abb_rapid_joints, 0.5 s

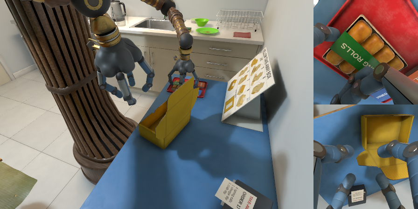R joints 77 104 -102 128 101 -59 15, 533 -324 1099, 7 25 -97, 86 47 18, 65, tips 0 -42 179, 42 0 179, 0 42 179, -42 0 179. L joints 56 66 -113 108 59 -78 -27, 565 222 811, 0 0 -100, -5 100 0, 0, tips 0 -35 117, 72 1 179, 0 3 143, -73 -1 179. Torso joints 424. Base. Camera 802 -721 1408, -33 71 -62, 92 39 -3
T_ROB_R: MoveAbsJ [77.4,103.7,-102.2,127.6,100.9,-58.8,15.5], vmax, fine, tool0;
T_ROB_R: g_MoveTo 64.5;
T_ROB_R: Set_thumb [0.0,-42.2,178.5];
T_ROB_R: Set_index [41.6,-0.1,178.6];
T_ROB_R: Set_middle [0.5,41.9,178.8];
T_ROB_R: Set_ring [-42.2,-0.4,178.6];
T_ROB_L: MoveAbsJ [56.4,65.7,-113.0,108.4,59.0,-77.7,-26.5], vmax, fine, tool0;
T_ROB_L: g_MoveTo 0.0;
T_ROB_L: Set_thumb [0.0,-34.7,117.3];
T_ROB_L: Set_index [72.2,0.6,178.9];
T_ROB_L: Set_middle [0.0,3.5,142.7];
T_ROB_L: Set_ring [-72.6,-0.7,179.1];
Set_torso [423.7];
Set_base [0.0,0.0,0.0];

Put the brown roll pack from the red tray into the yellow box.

T_ROB_R: g_MoveTo 65.0;
T_ROB_R: Set_thumb [0.0,-42.3,178.5];
T_ROB_R: Set_index [41.7,-0.1,178.6];
T_ROB_R: Set_middle [0.6,42.0,178.7];
T_ROB_R: Set_ring [-42.3,-0.4,178.5];
T_ROB_L: MoveAbsJ [57.1,69.0,-108.7,113.8,63.1,-82.2,-25.0], vmax, fine, tool0;
T_ROB_L: Set_thumb [0.0,-34.3,121.9];
T_ROB_L: Set_index [64.6,0.8,178.7];
T_ROB_L: Set_middle [0.0,7.3,139.1];
T_ROB_L: Set_ring [-65.3,-0.4,178.9];
